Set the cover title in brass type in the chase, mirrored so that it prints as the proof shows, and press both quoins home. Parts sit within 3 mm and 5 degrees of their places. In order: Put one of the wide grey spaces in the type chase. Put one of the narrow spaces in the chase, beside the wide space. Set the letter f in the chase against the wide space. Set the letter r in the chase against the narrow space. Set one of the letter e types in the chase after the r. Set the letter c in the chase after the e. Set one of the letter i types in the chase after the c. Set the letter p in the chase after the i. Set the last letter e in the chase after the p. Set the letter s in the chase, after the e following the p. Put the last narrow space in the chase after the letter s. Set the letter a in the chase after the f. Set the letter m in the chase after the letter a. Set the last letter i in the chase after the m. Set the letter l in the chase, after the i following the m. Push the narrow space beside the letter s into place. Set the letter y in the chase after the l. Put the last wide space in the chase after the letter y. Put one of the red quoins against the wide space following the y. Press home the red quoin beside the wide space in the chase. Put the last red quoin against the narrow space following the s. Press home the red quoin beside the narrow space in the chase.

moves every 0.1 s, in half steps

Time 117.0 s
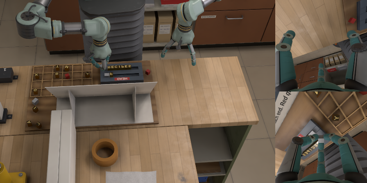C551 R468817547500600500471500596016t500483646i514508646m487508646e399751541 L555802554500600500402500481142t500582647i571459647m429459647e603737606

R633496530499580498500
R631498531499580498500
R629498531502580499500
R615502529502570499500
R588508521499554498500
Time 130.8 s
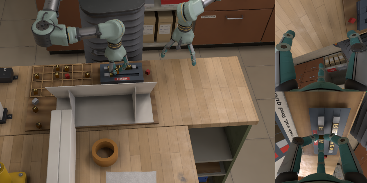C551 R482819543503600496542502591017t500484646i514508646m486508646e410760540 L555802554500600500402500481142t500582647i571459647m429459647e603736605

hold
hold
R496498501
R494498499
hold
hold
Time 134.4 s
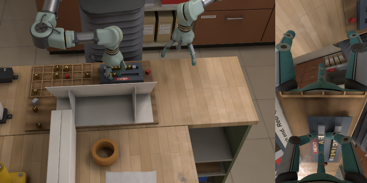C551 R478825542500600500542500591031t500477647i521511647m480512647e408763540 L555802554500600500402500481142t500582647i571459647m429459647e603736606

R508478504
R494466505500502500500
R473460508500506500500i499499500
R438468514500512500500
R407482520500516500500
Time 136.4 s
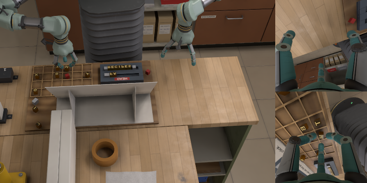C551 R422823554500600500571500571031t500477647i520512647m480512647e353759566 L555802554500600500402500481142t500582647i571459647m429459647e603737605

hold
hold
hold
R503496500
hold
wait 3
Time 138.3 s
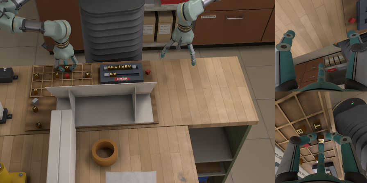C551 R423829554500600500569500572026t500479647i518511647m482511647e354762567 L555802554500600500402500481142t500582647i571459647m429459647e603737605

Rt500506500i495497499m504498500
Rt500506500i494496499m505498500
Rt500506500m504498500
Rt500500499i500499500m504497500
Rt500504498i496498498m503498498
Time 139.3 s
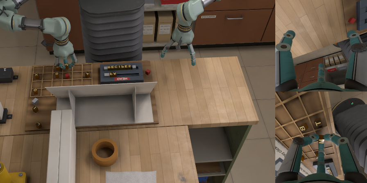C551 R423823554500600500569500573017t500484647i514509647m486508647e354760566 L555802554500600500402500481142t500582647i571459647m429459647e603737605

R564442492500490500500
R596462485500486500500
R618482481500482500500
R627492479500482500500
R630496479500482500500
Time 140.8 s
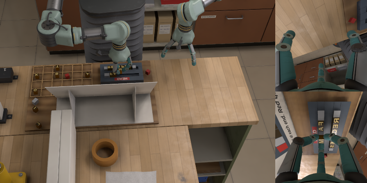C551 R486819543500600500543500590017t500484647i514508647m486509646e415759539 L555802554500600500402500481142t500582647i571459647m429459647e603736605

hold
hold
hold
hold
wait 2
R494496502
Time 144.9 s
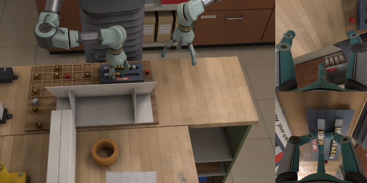C551 R482825542499600500543500590031t500477646i520511647m479512647e412763540 L555802554500600500402500481142t500582647i571459647m429459647e603737606

R512492503
R512482503
R499468498500496497500m499500500
R480456490500490497500m499500500
R447456483500472493500
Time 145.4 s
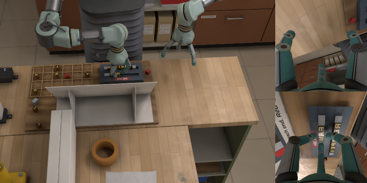C551 R483821542500600500541500591031t500477646i520512647m480511646e412760540 L555802554500600500402500481142t500582647i571459647m429459647e603737606

R412466476496450488500
R381480472494432482500i499500500
R364490473492422479500
R358494472489418478500
R359496473484416479500
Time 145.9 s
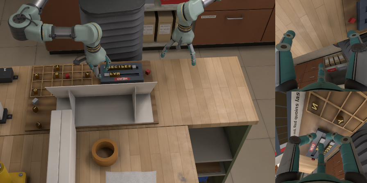C551 R460817536513599498496502600030t500477646i520512647m480511646e383756546 L555802554500600500402500481142t500582647i571459647m429459647e603737606

R361496469481416482500
R365496467480414483500
R365496461479412488500
R368496455477408493500
R372496447476406498500
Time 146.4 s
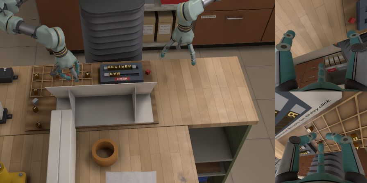C551 R432817528525597497440518578030t500477646i520512647m480511646e356754564 L555802554500600500402500481142t500582647i571459647m429459647e603737606

R378498442477404503500
R385500434479402508500
R393500428481398514500
R398500422483396520500e523472475 Le498498497
R404500417487394525500
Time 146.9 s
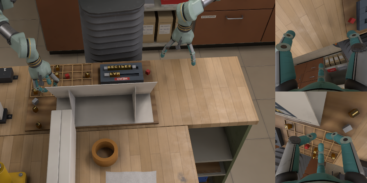C551 R410817516523597499405522524030t500477646i520512647m480511646e351750568 L555802554500600500402500481142t500582647i571459647m429459647e603736605

R412502414489396526500
R425508411494400525500
R447514417498414521500
R485522436499442516500
R513524458
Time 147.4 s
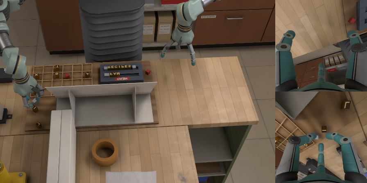C551 R393820496504600505412506453030t500477646i520512647m480511646e363746557 L555802554500600500402500481142t500582647i571459647m429459647e603736605

R520518480
hold
hold
hold
hold
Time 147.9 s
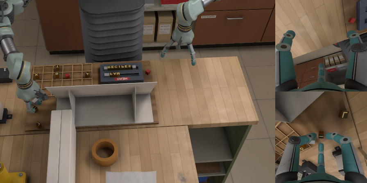C551 R396822493502600504414504449030t500477646i520512647m480511646e367747554 L555802554500600500402500481142t500582647i571459647m429459647e603736606

hold
hold
R502498503
hold
R502496503
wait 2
R501510504
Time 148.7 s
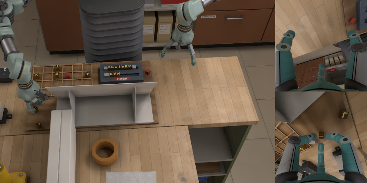C551 R396822493502600504414504449030t500477646i520512647m480511646e367747554 L555802554500600500402500481142t500582647i571459647m429459647e603736606

R501522504500502500500
R501532504
R500530503
R500520503
hold
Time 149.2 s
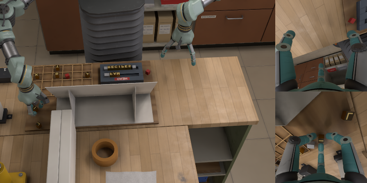C551 R396828493502600505414504450030t500477646i520512647m480511646e368751554 L555802554500600500402500481142t500582647i571459647m429459647e603736606

hold
hold
Rt500504500i497498500m503498500
Rt500505500i496497500m504498500
Rt500505500i496497500m504498500
Rt500505500i496497500m504498500
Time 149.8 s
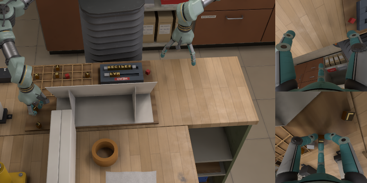C551 R396829493503600504414504450021t500482646i516509647m483509646e368751554 L555802554500600500402500481142t500582647i571459647m429459647e603736606

Rt500505500i496497500m504498500
Rt500505500i495497500m504498500
Rt500501500i498499500m501500500
Rt500504498i494497497m505497498
R498494504500502500500t500505497i493496496m506496497
R492478513500512500500
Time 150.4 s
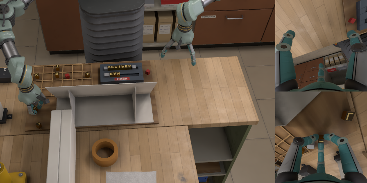C551 R396828493503600504413504450017t500484647i514509647m485508647e368751554 L555802554500600500402500481142t500582647i571459647m429459647e603736606

R487456525500524500500m506497497
R485436544500534497500
R495430564501536492500i495496497
R521444584501522484500t500503499i496496498m504498498
R549466601500508477500
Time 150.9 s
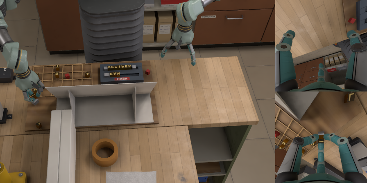C551 R396817505509600503406509468017t500484647i514508647m486508647e358746562 L555802554500600500402500481142t500582647i571459647m429459647e603736606

R575484606499508476500i495496497
R593492600502520479500t500504498
R609494588505542486500m505498498
R620496575510562493500t500505498i494496497m505498497
R625496563513578500500
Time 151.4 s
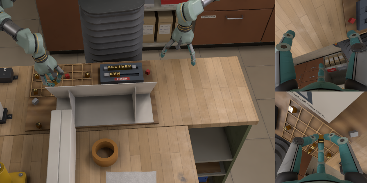C551 R417816523520598501402520492017t500484647i514508647m486508646e351748568 L555802554500600500402500481142t500582647i571459647m429459647e603736605

R627498555515590504500
R626498547515598506500m505497498
R625498543516604508500e588508428
R629498541514608509500
R630498539513610510500
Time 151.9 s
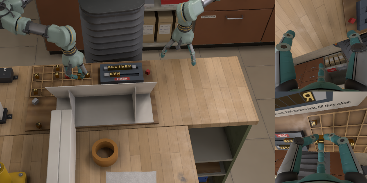C551 R443816532514599499421512561017t500484647i514508647m486508646e366750555 L555802554500600500402500481142t500582647i571459647m429459647e603736605

R632498538510612510500
R632498538509612508500
R632498538506612508500
R630498539505614506500
R629498538502612506500
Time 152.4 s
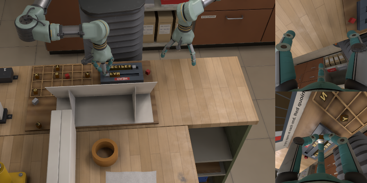C551 R471816540506600496489504599017t500484647i514508647m486508646e394755542 L555802554500600500402500481142t500582647i571459647m429459647e603736605

R625500536502610506500
R605506526499590506500
R581512514500566503500
R547512502498538501500
hold
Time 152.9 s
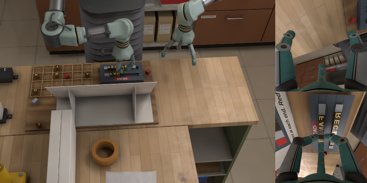C551 R490819543500600495541505591017t500484647i514508647m486508646e419760539 L555802554500600500402500481142t500582647i571459647m429459647e603736606

hold
hold
hold
R500498503
R500502503
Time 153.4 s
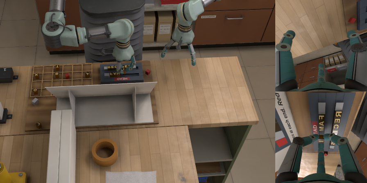C551 R490819543500600495542505591017t500484647i514508647m486508646e420761539 L555802554500600500402500481142t500582647i571459647m429459647e603736606

R498510501498496501500
R496516501497494502500
R496520501
R496518501
R498516501
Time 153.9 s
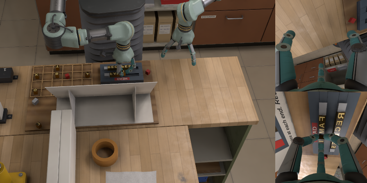C551 R490823543499600493540506592017t500484647i514508647m486508646e420762540 L555802554500600500402500481142t500582647i571459647m429459647e603736606

R498514501
R498512501
R497510502
hold
hold
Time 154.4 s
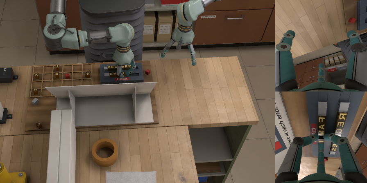C551 R490825543499600494540506592017t500484647i514508647m486508646e420764540 L555802554500600500402500481142t500582647i571459647m429459647e603736606

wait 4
R496500501
hold
hold
hold
R496500501t500503499i497497499m503498499
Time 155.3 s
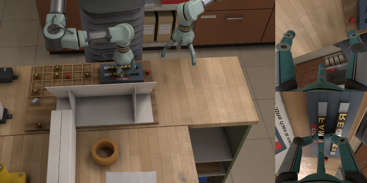C551 R490825543499600493540506592016t500484647i514509647m485508646e420764540 L555802555500600500402500481142t500582647i571459647m429459647e603736605

Rt500501500i500499500m501500500
R493500500t500499500i501501500m499501500
R493500500t500497500i503501500m498501500
R487498500503502500500t500496499i504502500m497502499
R482498499507504500500t500494500i507503501m496503500
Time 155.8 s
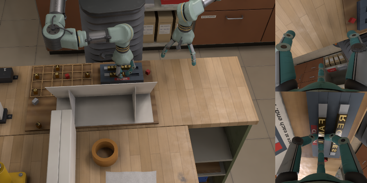C551 R489825543499600494540506592021t500481647i514510646m483510647e419764540 L555802554500600500402500481142t500582647i571459647m429459647e603736605

R477496500510504500500t500496500i507503501m496503500
R477498500510504497500i506502501
Rm499500500
R491498502504502499500i504501501
Ri503501500
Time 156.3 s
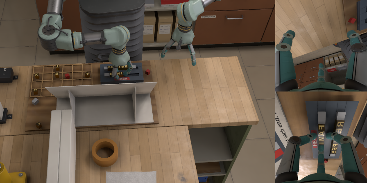C551 R486825542500600500542500591031t500477647i520511647m478512647e415765540 L555802554500600500402500481142t500582647i571459647m429459647e603736605

hold
Rm501500499
hold
R501498502m502500499
R507496502i501502501
R511492504m502499500
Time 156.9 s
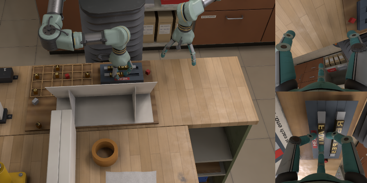C551 R486825542500600500542500591032t500477647i522511646m479512646e416765540 L555802554500600500402500481142t500582647i571459647m429459647e603736606

R511482504m501499500
R502470499i499501501
R486458488499500498500i499500500
R456458481i498499500
R421470475499500496500
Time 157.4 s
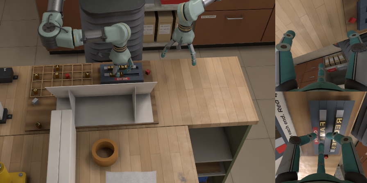C551 R486821541500600500542500591031t500477647i521513647m480512646e415761540 L555802554500600500402500481142t500582647i571459647m429459647e603736606

R390482470
R373490471501498494500
R367494473501498494500
R367496473
R368498475499498496500
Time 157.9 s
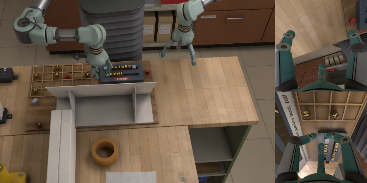C551 R461818535504600500542499591030t500477647i520512647m480512646e389759544 L555802554500600500402500481142t500582647i571459647m429459647e603736606

R368496472499498496500
R368496472499498496500
R369496469499498496500
R369496466499492496500
R373496458498482497500
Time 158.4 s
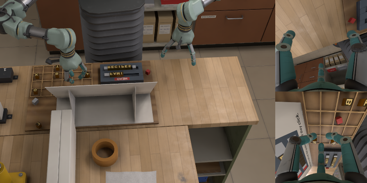C551 R436817529507600500540498592030t500477647i520512647m480512646e364757557 L555802554500600500402500481142t500582647i571459647m429459647e603736606

R379496449497468500500
R386498436496452501500
R399500423494434502500
R417500410491416504500
R439500406489402506500
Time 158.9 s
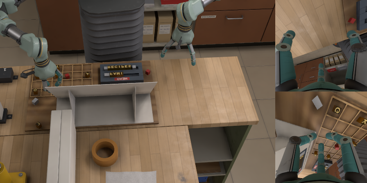C551 R410818514508600500504500600030t500477647i520512647m480512646e355754564 L555802554500600500402500481142t500582647i571459647m429459647e603736605

R458502404488394507500
R473502408489392508500
R481502409490392510500
R487500410493392510500
R487500410493394510500
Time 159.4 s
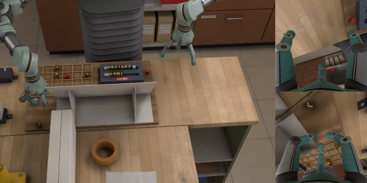C551 R403819494504600498433504574030t500477647i520512647m480512646e365751556 L555802554500600500402500481142t500582647i571459647m429459647e603736605

R488500408493394510500
R488502411493396510500
R493508425494410509500
R502516443496434508500
R507520467499460506500
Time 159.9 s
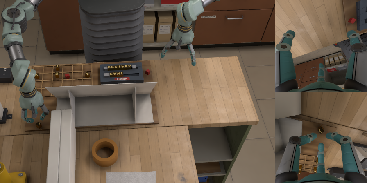C551 R401820476500600495401500515030t500477647i520512647m480512646e382751546 L555802554500600500402500481142t500582647i571459647m429459647e603736606

R506514485500480503500
R503504498498492501500
hold
hold
hold
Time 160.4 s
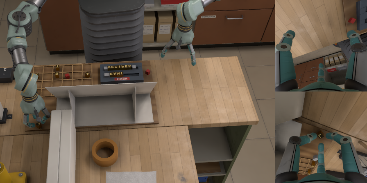C551 R402823473499600495400499506030t500477647i520512647m480512646e386752545 L555802554500600500402500481142t500582647i571459647m429459647e603736606

hold
hold
R501498504
R504496505
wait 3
R501510504500496500500
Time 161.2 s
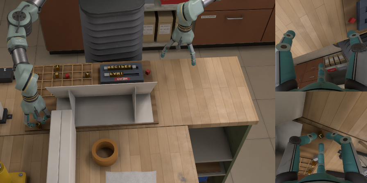C551 R402822473499600495400499507030t500477647i520512647m480512646e386752545 L555802554500600500402500481142t500582647i571459647m429459647e603736606

R502522506500494500500
R500532507
R499530506
R499520506
hold
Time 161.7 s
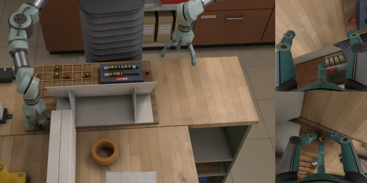C551 R403828474499600495400499504030t500477647i520512647m480512646e387755545 L555802554500600500402500481142t500582647i571459647m429459647e603736606

hold
R501498504
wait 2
Rt500506500i495497500m504498501
hold
Rt500506500i495497500m504497500
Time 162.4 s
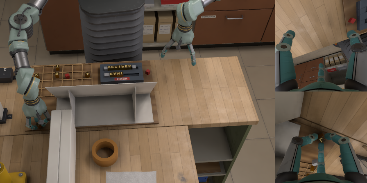C551 R403829474499600495400499504022t500482647i516510647m483510647e387756545 L555802554500600500402500481142t500582647i571459647m429459647e603736606

Rt500506499i494497499m506497499
Rt500506499i494497499m505497499
Rt500501499i498498499m501499499
Rt500504498i494496497m505496497
Ri493495496m506496497
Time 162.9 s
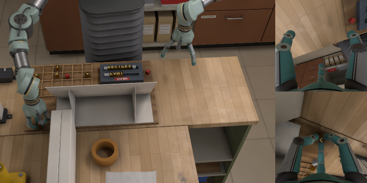C551 R403829474499600495400499504017t500484647i514508647m485508647e387756545 L555802554500600500402500481142t500582647i571459647m429459647e603736606

R493486508t500505498
R482468513i494497497
R472446526500498500500m506497497
R466430541500496497500
R471428565501492492500
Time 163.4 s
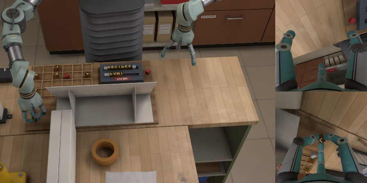C551 R399822477499600495400499503016t500485647i514508647m485509647e380751547 L555802554500600500402500481142t500582647i571459647m429459647e603736606

R483434590505488486500
R500444613506482481500
R511450624506478478500
R525458629505472476500
R538462627504466479500
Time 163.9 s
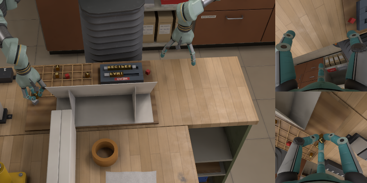C551 R400810501513599498402513488016t500485647i514508647m485509647e358745562 L555802554500600500402500481142t500582647i571459647m429459647e603736606

R558470619501454482500
R579478608498444487500
R598488594493434490500
R613496580489428496500
R622502565487424500500
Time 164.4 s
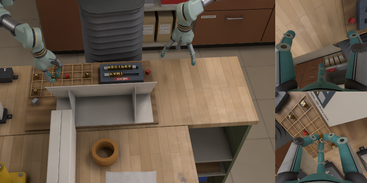C551 R415807520521598502414519452016t500485647i514508647m485509647e352745568 L555802554500600500402500481142t500582647i571459647m429459647e603736605

R628508553487420502500
R631512547486420505500i493499497m505496497
R631514541486418505500
R633514540486420505500
R632514538486418505500
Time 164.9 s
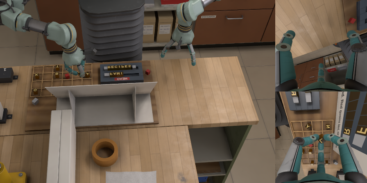C551 R445810530515599503460508409016t500485647i513509647m484508647e368744554 L555802554500600500402500481142t500582647i571459647m429459647e603736605

R632516538489418506500i495497498
R632516538489418506500
R632514538489420506500
R632514538491420504500
R631514537492420506500
